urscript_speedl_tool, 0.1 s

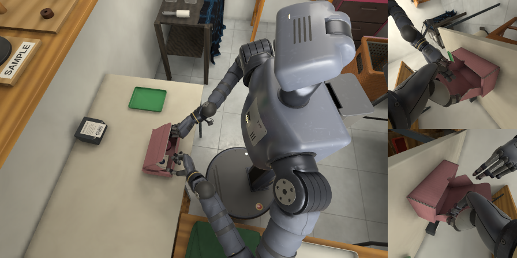R -157 917 432, -91 37 19, -21 0 -98, 0, tips 14 35 124, 22 47 125, 6 50 126, -10 43 56, -22 42 51. L -130 874 250, -90 39 20, -30 -22 -93, 41, tips 15 -19 125, 24 -75 126, 6 -75 125, -10 -40 66, -21 -40 60. Base. Camera 1031, -4 90 43, 100 4 0

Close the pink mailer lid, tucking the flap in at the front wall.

speedl(in_tool([0.000, 0.000, 0.000, 0.00, 0.00, 0.00]), a=5) # right
rq_move(255) # right
set_thumb([0.000, 0.000, 0.000]) # right
set_index([0.000, 0.000, 0.000]) # right
set_middle([0.000, 0.000, 0.000]) # right
set_ring([0.000, 0.000, 0.000]) # right
set_little([0.000, 0.000, 0.000]) # right
speedl(in_tool([-0.114, -0.032, -0.080, 0.34, 0.03, 1.09]), a=5) # left
rq_move(144) # left
set_thumb([0.000, 0.000, 0.000]) # left
set_index([0.000, 0.000, 0.000]) # left
set_middle([0.000, 0.000, 0.000]) # left
set_ring([0.000, 0.000, 0.000]) # left
set_little([0.000, 0.000, 0.000]) # left
set_base([0.000, 0.000, 0.00])
